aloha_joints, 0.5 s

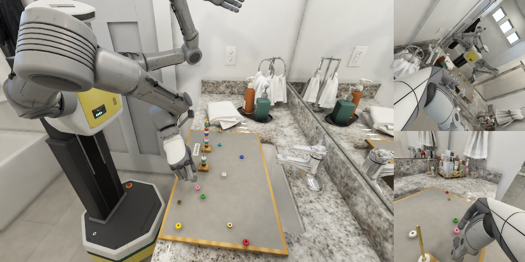R joints 112 48 -116 115 -111 81 -10, 588 -195 51, 39 10 -92, 32 -95 3, 9, tips 17 33 122, 18 69 124, 7 47 80, -11 43 71. L joints 74 57 -2 119 68 -99 136, 609 229 551, 50 -85 -19, -77 -53 35, 104, tips 9 10 133, 25 -112 135, 7 -113 135, -11 -113 131. Torso joints 677. Base. Camera 717 -609 512, -23 80 -55, 97 26 -2
[1.292, 0.993, -0.039, 2.070, 1.183, -1.729, 2.380, 1.00, 0.009, 0.010, 0.133, 0.025, -0.112, 0.135, 0.007, -0.113, 0.135, -0.011, -0.113, 0.131, 1.959, 0.836, -2.032, 2.001, -1.946, 1.410, -0.169, 0.09, 0.017, 0.033, 0.122, 0.018, 0.069, 0.124, 0.007, 0.047, 0.080, -0.011, 0.043, 0.071, 0.677, 0.000, 0.000, 0.000]

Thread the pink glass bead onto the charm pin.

[1.292, 0.993, -0.039, 2.071, 1.184, -1.730, 2.381, 1.00, 0.009, 0.010, 0.133, 0.025, -0.112, 0.135, 0.007, -0.113, 0.135, -0.011, -0.113, 0.131, 1.902, 0.739, -2.019, 1.824, -1.749, 1.559, 0.068, 0.09, 0.017, 0.033, 0.122, 0.018, 0.069, 0.124, 0.007, 0.047, 0.080, -0.011, 0.043, 0.071, 0.677, 0.000, 0.000, 0.000]
